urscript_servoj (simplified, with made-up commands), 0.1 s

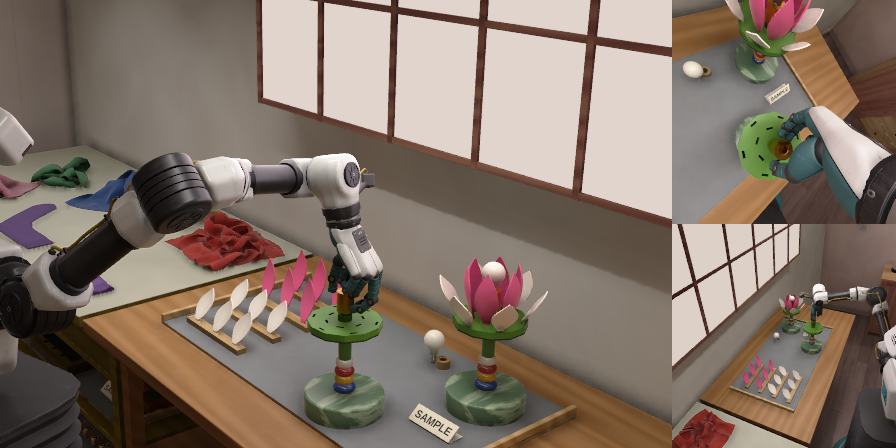R joints -1 134 90 120 -78 90, 459 -522 234, -2 41 -91, 5 -91 -41, 39, tips 15 20 125, 24 73 125, 6 74 126, -10 41 61, -22 40 56. Torso joints 190. Base. Camera -835 -1403 915, 77 54 -33, 58 -82 1
servoj([-0.0123, 2.3304, 1.5763, 2.0937, -1.3539, 1.5711])
rq_move(152)
set_thumb([0.015, 0.020, 0.125])
set_index([0.024, 0.073, 0.125])
set_middle([0.006, 0.074, 0.126])
set_ring([-0.010, 0.041, 0.061])
set_little([-0.022, 0.040, 0.056])
set_torso([0.190])
set_base([0.000, 0.000, 0.0000])

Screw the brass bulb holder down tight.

servoj([-0.0018, 2.3104, 1.5606, 2.1075, -1.2660, 1.0631])
rq_move(151)
set_index([0.024, 0.074, 0.125])
set_middle([0.006, 0.073, 0.126])
set_ring([-0.010, 0.041, 0.064])
set_little([-0.022, 0.040, 0.058])
set_base([0.000, 0.000, -0.0002])
